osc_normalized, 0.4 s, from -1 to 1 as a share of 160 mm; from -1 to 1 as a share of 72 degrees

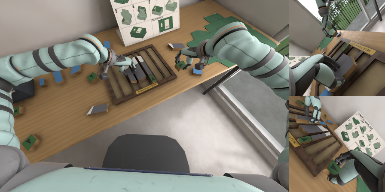R 523 -155 877, 1 0 -100, 83 56 0, 29, tips 13 19 104, 21 61 105, 5 61 105. L 493 98 849, 6 -5 -100, -49 87 -7, 21, tips 13 -23 104, 21 -56 105, 5 -56 105. Base. Camera 192 4 1239, 41 3 -91, 5 -100 -1

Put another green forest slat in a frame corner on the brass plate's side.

[0.000, 0.000, 0.000, 0.000, 0.000, 0.000, 0.65, 0.000, 0.000, 0.000, 0.000, 0.000, 0.000, 0.000, 0.000, 0.000, 0.002, 0.002, -0.058, 0.000, 0.000, 0.000, 0.84, 0.012, -0.002, 0.001, 0.000, 0.000, 0.000, 0.000, 0.000, 0.000, 0.000, 0.000, 0.000]
